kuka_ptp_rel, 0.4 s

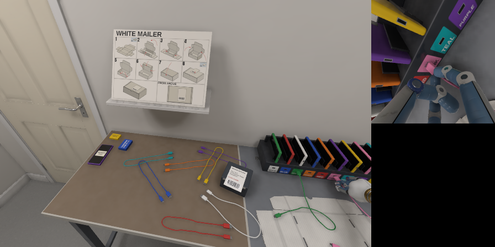R joints 90 94 88 73 110 -35 -29, 598 -468 48, 82 -1 -58, -58 0 -82, 14, tips 0 27 99, 8 5 146, -5 7 144. Torso joints 531. Base. Camera 24 165 720, 79 13 -59, 17 -99 0

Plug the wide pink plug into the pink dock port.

PTP_REL {A1 0.13, A2 -0.22, A3 -0.40, A4 0.76, A5 -0.38, A6 0.50, A7 0.84}
GRIP(0.0)
SET_thumb({thumb_x 0.0, thumb_y 1.1, thumb_z 2.1})
SET_index({index_x -0.6, index_y 1.1, index_z 0.3})
SET_middle({middle_x -2.2, middle_y 0.6, middle_z 1.5})
